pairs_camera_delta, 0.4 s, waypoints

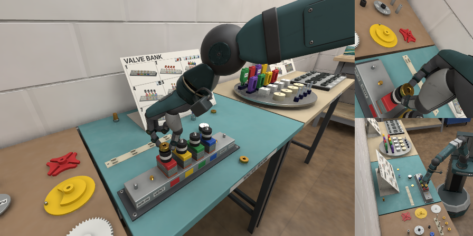R -30 61 394, 2 88 48, -91 -19 38, 9, tips 14 30 124, 17 63 125, 7 45 70. Base. Camera 360, -2 -88 -47

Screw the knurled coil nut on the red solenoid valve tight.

position x=+0 y=+0 z=+0 rotation rx=+0.1 ry=+0.2 rz=+0.0 grip=+7 thumb thumb_x=+4 thumb_y=-5 thumb_z=+0 index index_x=-2 index_y=+4 index_z=+0 middle middle_x=+0 middle_y=+0 middle_z=-1 | base forward=+0 left=+0 turn_left=+0.0
